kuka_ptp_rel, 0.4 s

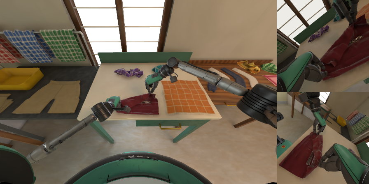R joints 66 38 -74 82 101 -65 -53, 481 -78 932, -8 0 -100, 4 100 -1, 0, tips 14 39 126, 17 52 126, 6 45 63, -11 43 56, -22 42 51. L joints 6 42 -41 127 0 -69 58, 395 122 873, 10 -7 -99, -99 0 -10, 0, tips 15 -37 125, 16 -57 126, 7 -44 75, -10 -40 66, -21 -39 59. Torso joints 340. Base. Head 0 48. Camera 96 0 1392, 64 0 -77, 0 -100 0

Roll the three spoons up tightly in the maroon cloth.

R: GRIP(0.5)
L: PTP_REL {A1 1.10, A2 -3.95, A3 -2.34, A4 -1.11, A5 -2.84, A6 -2.17, A7 -0.12}
